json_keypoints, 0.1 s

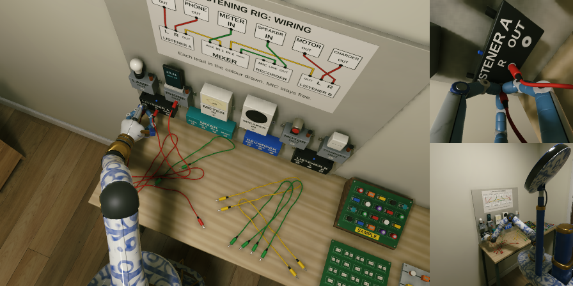R 675 282 110, 97 5 -24, -24 7 -97, 6, tips 0 -10 132, 11 5 132, -11 5 133. Base. Camera 199 -172 1282, 35 13 -93, 38 -92 1
{"arm": {"points": [558.2, 276.3, 138.2, 677.8, 281.2, 122.8, 671.5, 283.2, 97.2], "thumb": [0.0, -9.9, 132.2], "index": [10.9, 4.5, 132.4], "middle": [-10.7, 5.3, 132.7]}, "base": [0.0, 0.0, 0.000]}

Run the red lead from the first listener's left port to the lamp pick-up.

{"arm": {"points": [561.6, 275.5, 138.1, 680.4, 280.9, 119.4, 675.7, 282.3, 100.1], "thumb": [0.0, -4.6, 128.4], "index": [0.9, 0.5, 126.9], "middle": [0.3, 0.3, 125.8]}, "base": [0.0, -0.1, 0.000]}
